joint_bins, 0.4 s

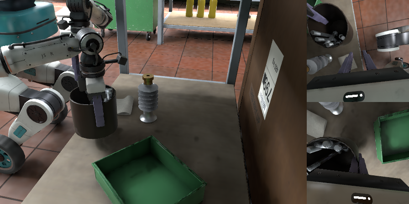R joints 42 45 -50 97 58 -95 11, 461 -279 113, 1 0 -100, 46 -89 1, 3. L joints 48 -1 -68 101 49 -104 172, 331 -104 169, 1 -18 -98, -100 3 -2, 40. Torso joints 12. Camera 754 -867 580, -17 83 -53, 98 21 1

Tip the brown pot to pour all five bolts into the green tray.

129 128 130 127 131 127 127 1 128 128 128 128 128 128 128 79 128
